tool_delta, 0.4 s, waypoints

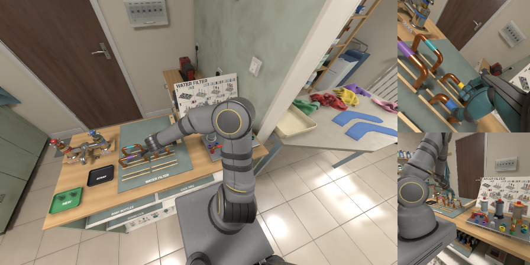R -208 597 379, 0 100 0, -32 0 95, 27, tips 13 20 105, 18 59 105, 4 60 106. Base. Head -19 51. Camera 1546, 0 78 63, 100 0 0

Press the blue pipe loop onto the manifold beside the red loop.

R499500507501500499501t500500500i500500500m500500500 B500500500
